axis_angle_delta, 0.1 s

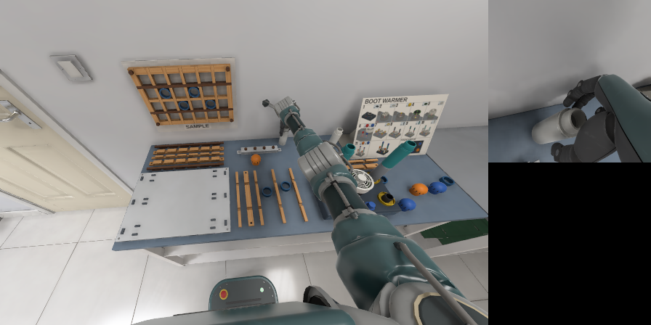R 776 -287 95, 0 0 -100, 72 -70 0, 52, tips 15 13 124, 24 80 125, 6 81 125, -10 40 66, -21 39 60. Base. Camera 131 -10 668, 62 -6 -78, -9 -100 0

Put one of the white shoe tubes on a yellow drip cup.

position: 0.0 0.0 0.0; gripper: 4.9; thumb: 0.0 0.3 0.0; index: -0.1 -0.3 0.0; middle: 0.0 -0.3 0.0; ring: 0.0 0.0 0.0; little: 0.0 0.0 0.0
